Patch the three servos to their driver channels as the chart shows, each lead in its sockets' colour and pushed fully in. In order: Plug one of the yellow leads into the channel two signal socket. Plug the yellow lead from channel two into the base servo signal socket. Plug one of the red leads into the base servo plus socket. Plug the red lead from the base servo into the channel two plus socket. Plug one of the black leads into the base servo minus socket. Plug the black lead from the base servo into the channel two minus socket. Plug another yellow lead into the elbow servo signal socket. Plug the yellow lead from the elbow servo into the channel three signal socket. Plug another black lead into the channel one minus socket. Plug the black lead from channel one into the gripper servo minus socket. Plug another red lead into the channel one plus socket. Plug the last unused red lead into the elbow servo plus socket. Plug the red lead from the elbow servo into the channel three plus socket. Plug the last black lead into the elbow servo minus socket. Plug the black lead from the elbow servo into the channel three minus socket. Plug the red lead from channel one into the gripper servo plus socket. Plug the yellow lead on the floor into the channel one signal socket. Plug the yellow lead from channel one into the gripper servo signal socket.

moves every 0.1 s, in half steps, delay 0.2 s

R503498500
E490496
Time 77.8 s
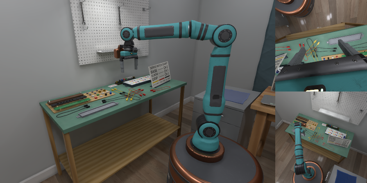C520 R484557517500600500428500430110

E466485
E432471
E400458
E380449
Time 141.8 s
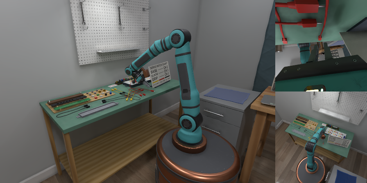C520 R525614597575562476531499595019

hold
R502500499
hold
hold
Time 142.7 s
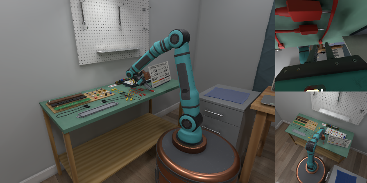C520 R528619596575561477529500596026

hold
hold
hold
R502498499
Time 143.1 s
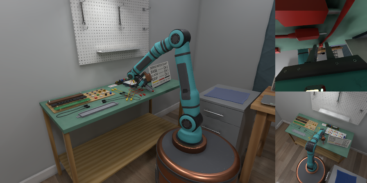C520 R530621596576562478529500596026

hold
hold
hold
R503498501
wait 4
R502498499500500500474
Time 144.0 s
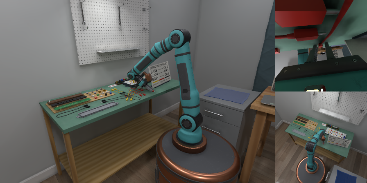C520 R531621596576562478529500596026

hold
hold
hold
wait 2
R496480499501500502504
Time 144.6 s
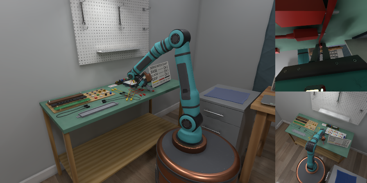C520 R531621596576561477529500596010

R487458500500498506500
R473436500502496518500
R459426503501492529500
R447420504502490539500
R437418504501488546500
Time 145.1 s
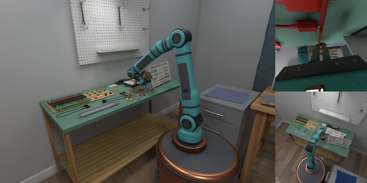C520 R528615596573565479527501596010

R432418509501488549500
R429418514501486551500
R432420524502486551500
R434422534502486551500
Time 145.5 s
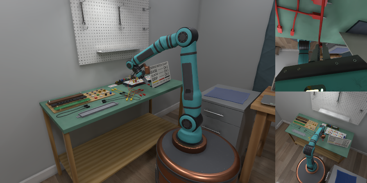C520 R518602597556581483520507598010

R437426546501488551500
R439428554502488550500
R441432562503488552500
R443432570503486552500
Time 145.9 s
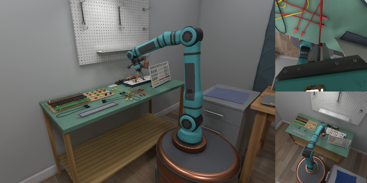C520 R507590603532594487510511599010

R446434576502486552500
R448436583502486550500
R447438587503488550500
R449438591501488552500
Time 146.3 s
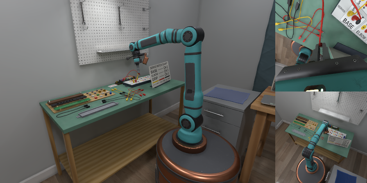C520 R498580614506599489500512599010

R450440598502488552500
R451442605503488552500
R459450617503488551500
R467464627502488551500
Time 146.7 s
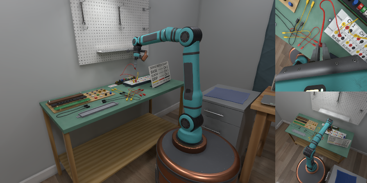C520 R489570629480597488490510599010

R489488634501488549500
R510516632502490547500
R536546619502490541500
R553570604503492533500
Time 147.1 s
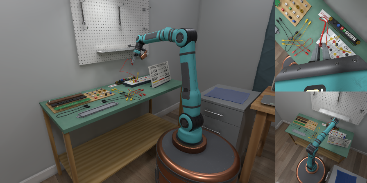C520 R484565649455588487481505598010

R567588590501496523500
R573598580
R574602573
R570608566
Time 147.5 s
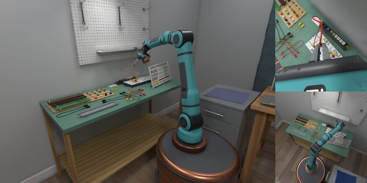C520 R492576666441579485476501597010

R553608549
R536606530
R517592513
R507574504
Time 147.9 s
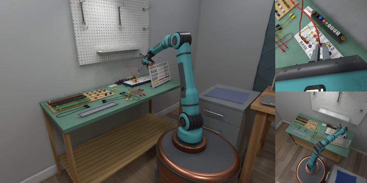C520 R503594676440578485476500597010

R504548501
R502526499
R501512498
hold
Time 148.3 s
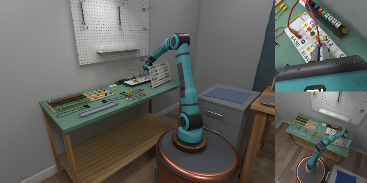C520 R504606677440578485476500597010

hold
hold
hold
hold
